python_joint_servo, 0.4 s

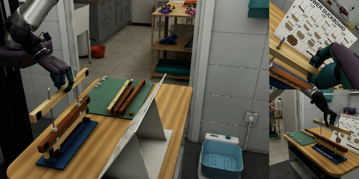R joints 9 53 -64 92 94 70 -100, 498 -349 244, 5 0 -100, 100 1 5, 13, tips 15 32 124, 24 60 125, 7 60 126, -10 43 56, -22 41 51. Torso joints 752. Base. Camera 1011 -1160 689, -26 86 -44, 96 28 0
arm.servo_j([0.150, 0.931, -1.115, 1.605, 1.640, 1.220, -1.753])
arm.gripper.move(0.013)
arm.move_thumb(0.015, 0.032, 0.124)
arm.move_index(0.024, 0.060, 0.125)
arm.move_middle(0.007, 0.060, 0.126)
arm.move_ring(-0.010, 0.043, 0.056)
arm.move_little(-0.022, 0.041, 0.051)
torso.move(0.752)
base.move(0.000, 0.000, 0.000)

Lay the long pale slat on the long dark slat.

arm.servo_j([0.194, 1.044, -1.020, 1.632, 1.775, 1.169, -1.885])
arm.gripper.move(0.000)
arm.move_thumb(0.016, 0.048, 0.119)
arm.move_index(0.022, 0.053, 0.123)
arm.move_middle(0.006, 0.052, 0.122)
arm.move_ring(-0.011, 0.042, 0.056)
arm.move_little(-0.021, 0.041, 0.052)
